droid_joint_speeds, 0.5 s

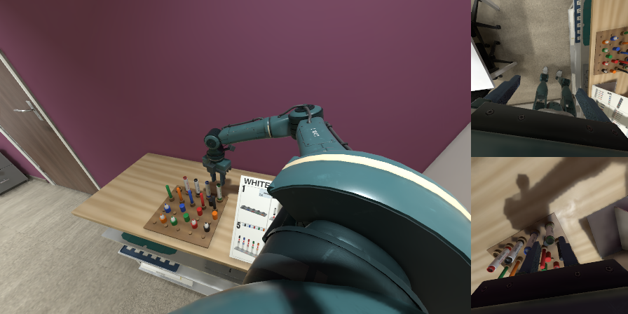R joints 87 69 -106 93 88 -71 108, 446 -411 137, 0 0 -100, -99 -12 0, 36. L joints 125 38 -97 105 -59 97 -113, 393 140 443, 0 0 -100, 0 -100 0, 110. Torso joints 481. Base. Head -52 36. Camera 83 -69 624, 50 -64 -59, -79 -62 0

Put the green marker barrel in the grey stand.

[-0.05, -0.02, -0.01, -0.03, -0.02, 0.06, 0.00, 0.67, 0.00, 0.00, 0.00, 0.00, 0.00, 0.00, 0.00, 0.00, 0.000, 0.000, 0.000, 0.000, 0.00, 0.00]
